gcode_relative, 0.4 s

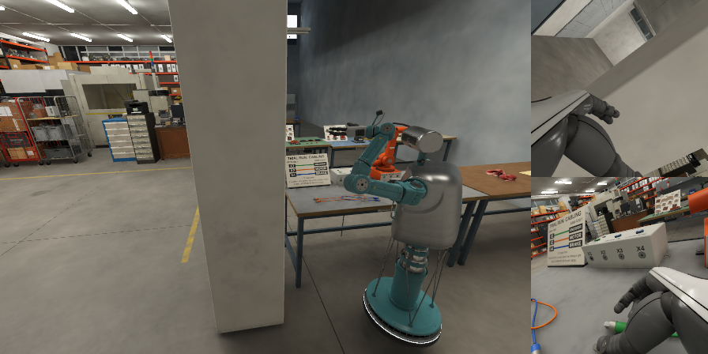R 303 -539 59, 43 73 -53, 87 -50 0, 25, tips 15 17 125, 15 70 126, 6 43 74. L 443 298 665, 90 -43 6, -44 -88 18, 96, tips 15 12 123, 21 -106 124, 4 -106 125. Base. Camera 0 1449 850, 60 -72 -36, -77 -63 -2

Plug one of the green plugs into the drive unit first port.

T1 G91 G1 X4.3 Y-1.0 Z-5.1 A0.4 B0.6 C0.0 S12.8
T1 M100 (thumb) 0.1 4.2 -0.2
T1 M100 (index) 0.2 0.9 -0.2
T1 M100 (middle) -0.6 0.4 -0.3
